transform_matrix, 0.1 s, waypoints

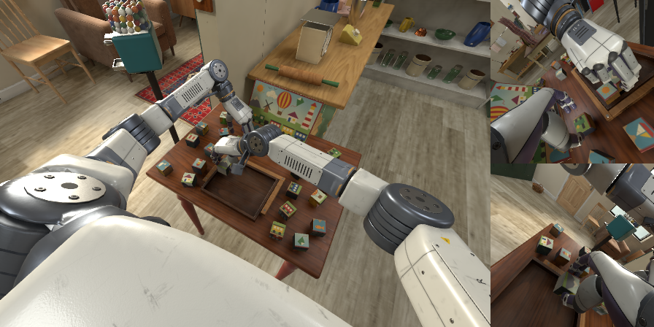R 425 316 58, -1 14 -99, -2 99 14, 34, tips 16 22 124, 24 71 125, 6 71 125, -10 43 56, -22 42 51. L 559 344 71, 0 0 -100, 7 100 0, 47, tips 15 -16 125, 24 -78 125, 6 -78 125, -10 -40 66, -21 -39 60. Camera 112 39 628, 50 31 -81, 53 -85 0
right matrix: -1.000 -0.023 -0.008 0.425 -0.023 0.990 0.140 0.316 0.004 0.140 -0.990 0.058; gripper: 0.034; thumb: 0.016 0.022 0.124; index: 0.024 0.071 0.125; middle: 0.006 0.071 0.125; ring: -0.010 0.043 0.056; little: -0.022 0.042 0.051
left matrix: -0.998 0.066 0.001 0.559 0.066 0.998 0.001 0.344 -0.001 0.001 -1.000 0.071; gripper: 0.047; thumb: 0.015 -0.016 0.125; index: 0.024 -0.078 0.125; middle: 0.006 -0.078 0.125; ring: -0.010 -0.040 0.066; little: -0.021 -0.039 0.060

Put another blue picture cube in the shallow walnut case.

right matrix: -1.000 -0.007 -0.002 0.428 -0.007 0.990 0.143 0.320 0.001 0.143 -0.990 0.040; gripper: 0.019; thumb: 0.017 0.034 0.121; index: 0.023 0.064 0.124; middle: 0.006 0.064 0.123; little: -0.021 0.041 0.052
left matrix: -0.998 0.058 0.002 0.559 0.058 0.998 -0.001 0.344 -0.002 -0.001 -1.000 0.071
